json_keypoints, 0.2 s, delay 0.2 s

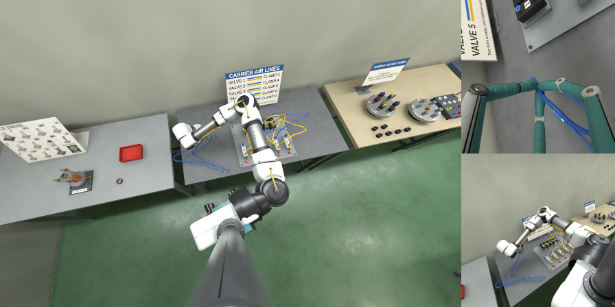R 571 -164 182, 21 -60 -77, -26 72 -64, 3, tips 0 -9 199, 5 4 200, -6 6 199. Base. Head -28 69. Camera 27 -31 1143, 32 -17 -93, -46 -89 0
{"arm": {"points": [545.4, -91.4, 274.7, 573.7, -171.9, 189.5, 567.7, -155.4, 175.0], "thumb": [0.0, -8.8, 199.4], "index": [5.2, 3.7, 199.7], "middle": [-5.5, 6.0, 199.5]}, "base": [0.0, 0.0, 0.000], "head": [-0.482, 1.200]}

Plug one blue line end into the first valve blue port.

{"arm": {"points": [593.6, -180.8, 362.3, 608.5, -240.8, 258.4, 600.3, -215.5, 246.7], "thumb": [0.0, 4.2, 194.4], "index": [-11.8, -6.3, 191.7], "middle": [9.7, -6.0, 192.5]}}
